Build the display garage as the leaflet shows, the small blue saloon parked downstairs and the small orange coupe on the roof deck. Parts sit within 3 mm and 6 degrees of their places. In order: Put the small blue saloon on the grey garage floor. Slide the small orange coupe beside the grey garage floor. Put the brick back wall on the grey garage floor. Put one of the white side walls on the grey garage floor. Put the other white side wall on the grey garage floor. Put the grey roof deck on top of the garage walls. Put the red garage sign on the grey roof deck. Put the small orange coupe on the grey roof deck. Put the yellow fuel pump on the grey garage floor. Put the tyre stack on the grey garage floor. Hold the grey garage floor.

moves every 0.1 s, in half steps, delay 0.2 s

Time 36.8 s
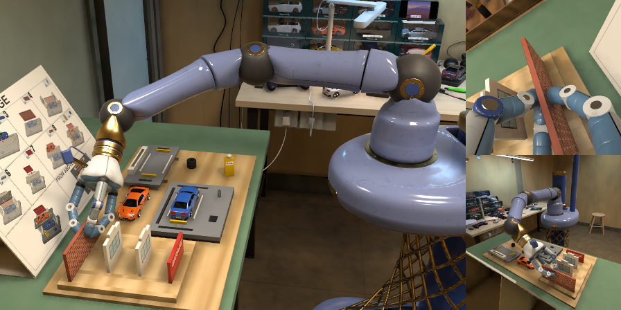C529 R432655450489558419457570557003t500491646i511507647m493502645e513600531

Ri485490491
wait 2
R500476500
R501448502
R508420507
R515404516e515444532
R530408535e529440556
R544424557m512497494
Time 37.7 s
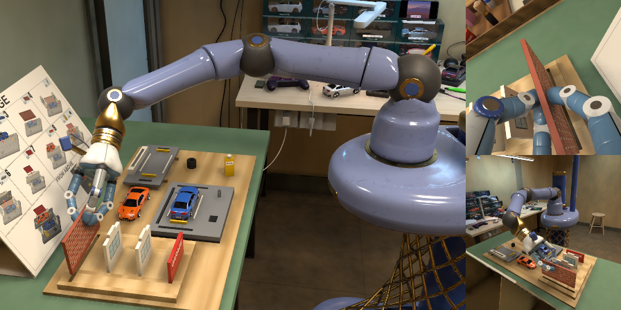C529 R433646450488558419457570557002t500491645i511506647m494502645e514594533

R559454573498498501500
R566482581
R569504585500498500500
R568518587
R568528587
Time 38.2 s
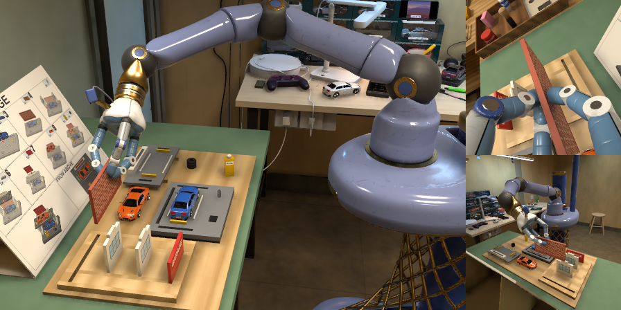C529 R446630467487558419456570557002t500491645i511506647m494502645e528578557

R565536584i484489490m512498494e563510575
R561550574500498500500
R552562563
R532562541
R515552519
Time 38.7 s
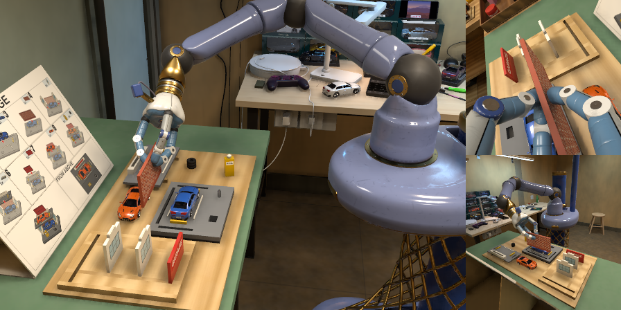C529 R462638487487558419456569557002t500492645i511506647m494502645e540579572

R505532506
R501512502
Rm512499494
hold
hold
